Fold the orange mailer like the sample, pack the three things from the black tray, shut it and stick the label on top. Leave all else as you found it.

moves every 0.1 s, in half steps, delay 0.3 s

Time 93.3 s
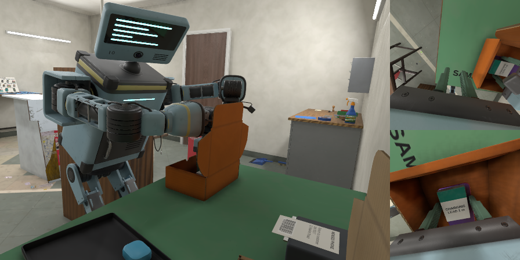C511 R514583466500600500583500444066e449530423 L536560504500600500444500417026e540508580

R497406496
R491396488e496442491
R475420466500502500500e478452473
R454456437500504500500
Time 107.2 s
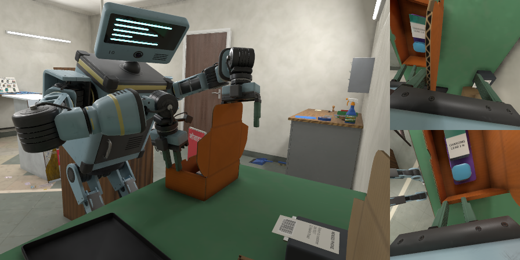C511 R485568439515596522583499444030e408530394 L533532442508594468580475445096e524492535

L495514504
L504532497500500500500
L510552494503500504500
L517574489502500505500
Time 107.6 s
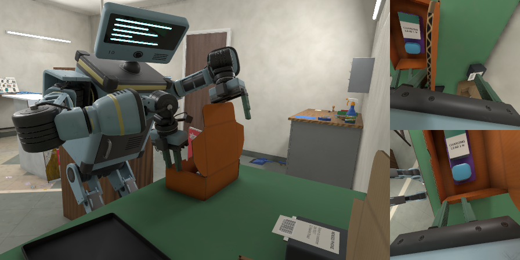C511 R484568439516596522583499444030e408530394 L530531444521589459575459449096e526487542

L523590483500500504500
L522586485
R500510500 L517578489
L511552492
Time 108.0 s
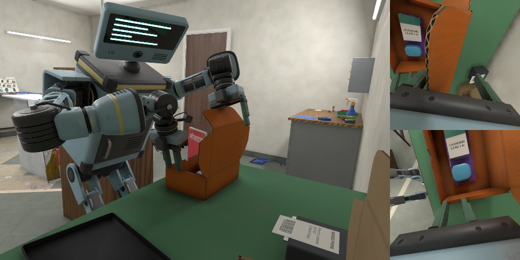C511 R485568439516596522583499444030e408530394 L532543442518591462577463448096e528494540

L506518497499502502500
L492472511505502507500
R498506499 L478438532510500515500
R490484481 L474438561513500514500
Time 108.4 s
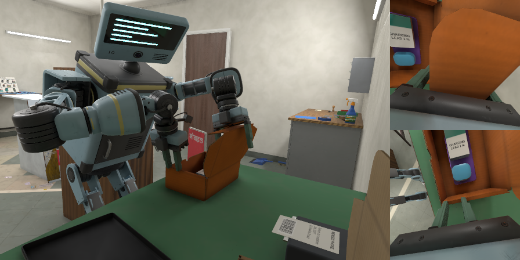C511 R484568439515596522583500444030e408530394 L534553441517590461577463448096e529499539

R479456459 L479460589516498509500e513464559
R472446437 L500480602517498507500e519476567
R468456424499500502500 L524496604517500507500e520488572
R480462414493500505500 L547510598517500507500
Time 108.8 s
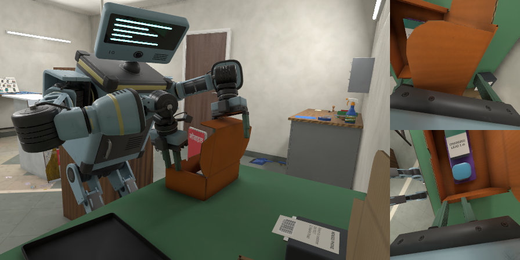C511 R483566436515596522583500444030e405528393 L530543451510594468579473445096e530492546

R497466412485500510500 L563518590520498506500
R528466422482500513500e539462507 L571520588520498506500
R557470436482500513500 L570520581517498507500
R573474449482500513500 L574518556515498506500
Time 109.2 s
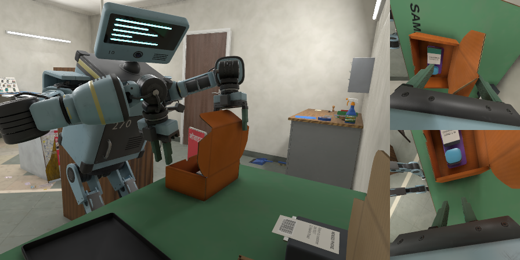C511 R478555417511598517582500443030e399523392 L538543475506598482581485444096e535492561

R575480461483500511500 L580518525516498504500
R569486478487500507500 L573512487514500503500
R558492490491500504500 L560506464512500502500
R535496498 L534504471508500502500
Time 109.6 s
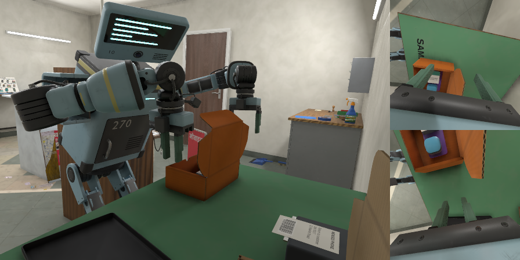C511 R492549405502600504583501444030e416515397 L554547487502600494582495444096e537496565

R513500500497500501500
hold
hold
R529502488501500503536 L498502495502498501470
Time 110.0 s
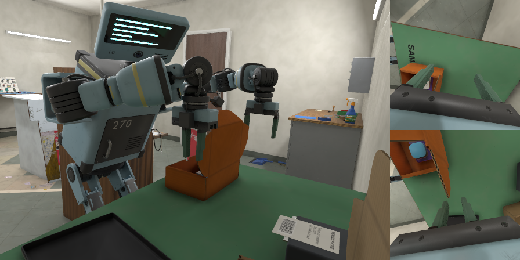C511 R500548404500600501582501443030e425513402 L563548482499600500582501443096e535498553

R559502475503500504500 L499504490503500504500
R554502484503500504500 L499504488503500504500
R525502500 L497502489
R509500509 L491498488
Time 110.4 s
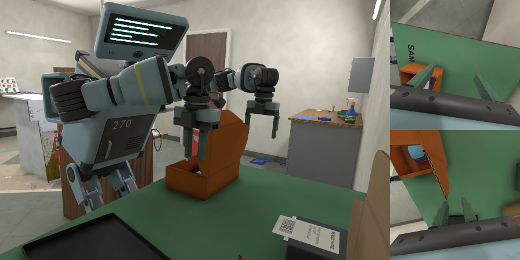C511 R506548402498600502583503444045e432512406 L562548481498600501582502443073e534498552

R506500510 L490498490
R507502508 L495500493
R504502505
hold
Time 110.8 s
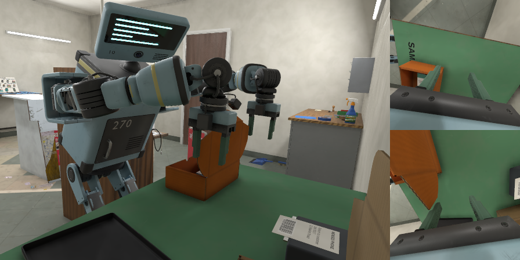C511 R509548402497600502582503444066e436511409 L561549479498600502583503444066e533498549

hold
R503500504 L499500497
L497500496
R504500505
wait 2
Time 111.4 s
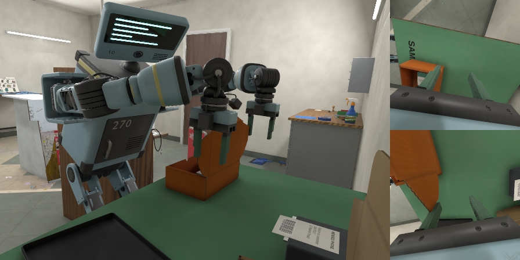C511 R510548403497600502583503444066e437511410 L561549479498600502582503443066e533498549

R498500508 L492500498
R492500511 L487500500
R486500517e484498487 L479500505
R483500523 L471500507
R480500528 L464500508499500502500
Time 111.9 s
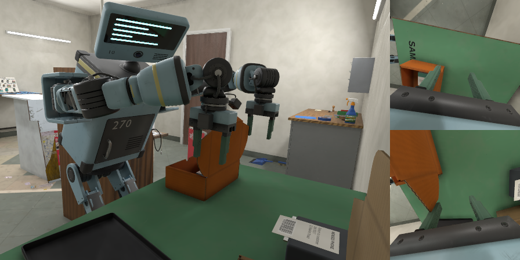C511 R509548403497600502583503444066e436512409 L560549479498600502582503443066e533498549

R482498533503500499500 L461500504496500503500
R486498538510496494500 L460498499490502506500e505494528
R489498542517494486500 L460498494483504511500
R493498542519494485500 L458500489480506512500
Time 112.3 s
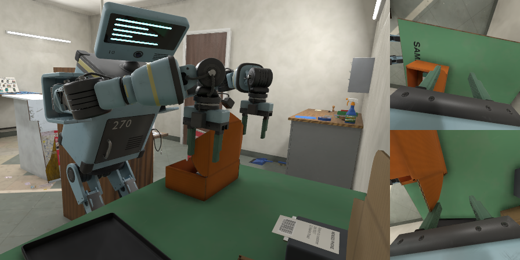C511 R504548409498600503583503445066e431512405 L553548481497600500582503442066e535497555

R500498543519492485500 L458498484478508511500
R505500546518492483500 L461498479477508513500
R509500546519492481500 L461500475477510513500
R517500543519490481500e489518494 L464500469475510512500
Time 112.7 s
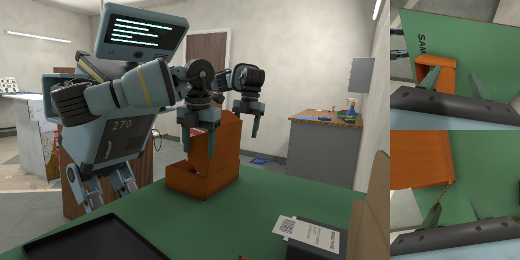C511 R503547418509598516587500451066e426517401 L544548479489598485578500437066e537498562

R521500541518490483500 L468498467475508512500
R514498525513494489500 L482500479485504508500
R504500509 L495500493
L499500497
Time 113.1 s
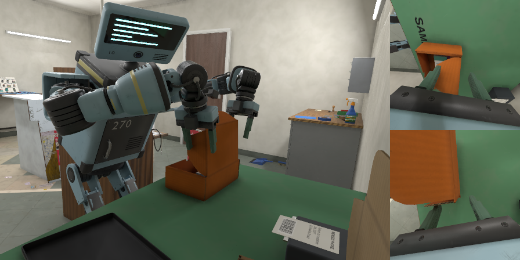C511 R506547426519594529590495456066e423521400 L537548473480594471574495433066e538503565

hold
hold
hold
hold
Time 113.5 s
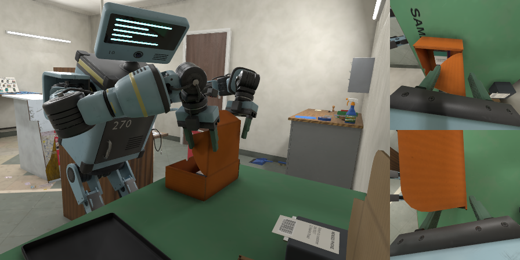C511 R507547427521593531590494457066e423522400 L537548472479593469574495432066e538504565

R502502501
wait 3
R500500500500500500478 L500500500498500499478
hold
L500500500500500500500
hold
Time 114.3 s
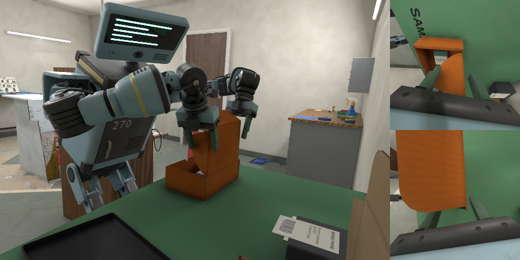C511 R507547427521593531590495457062e423522400 L537548472479593469573494432062e538504565

R494506503 L494506503
R483514511 L483516511
R475520516 L476522519
R475520516 L476520519
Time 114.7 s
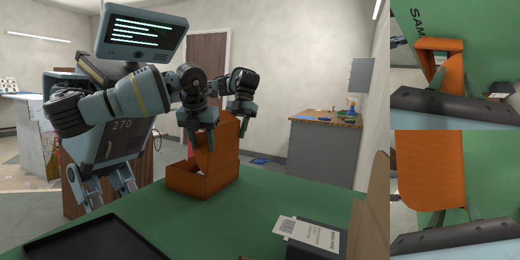C511 R507548428521593531590495457044e423522400 L537548472479593469573494432044e538504565

R476520514 L477522517
R476522514 L477524517
R479524514 L478526515
R482524513 L482526513e501504514
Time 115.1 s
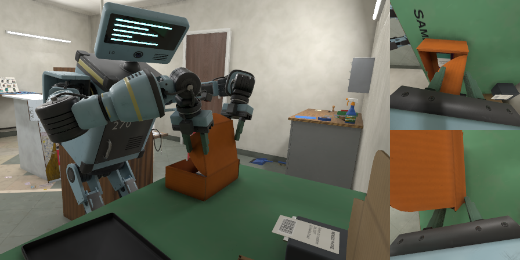C511 R501552431521593531590494457044e418525398 L532552476479593469573493433045e539505570

R483526511 L484526512e501506510
R484528509e482510495 L484526512e501508510
R487522507 L488522509
L494510503
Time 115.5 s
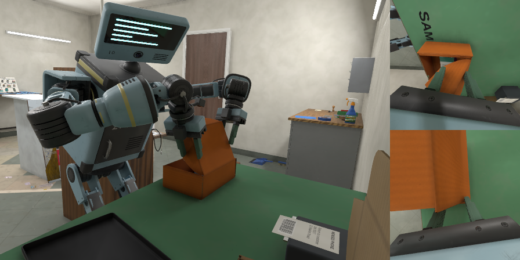C511 R497557433521593531590494457045e414529396 L528558479479593469573494432044e540507573

R498506504
hold
hold
R480488516 L475488516
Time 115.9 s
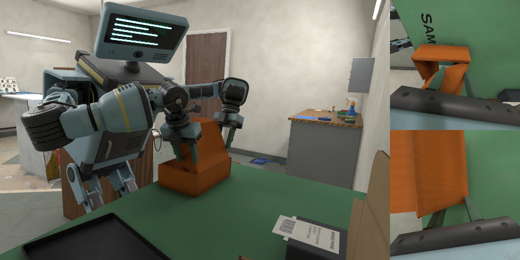C511 R495560434521593531590494457045e412529396 L526561480479593469573494432044e540508574

R463480530500498500500 L457480529500498500500
R465494527 L461494527
R478514515 L477514517
R491516504 L492518507
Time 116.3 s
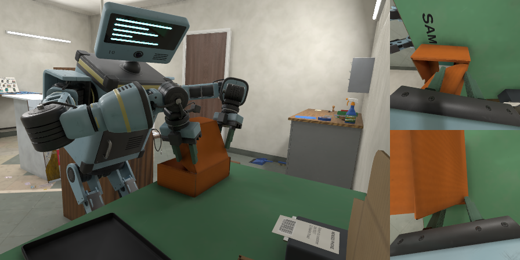C511 R492558437521593531590494457045e410529395 L522559483480593469574494433045e540506577

L497508501
hold
hold
hold
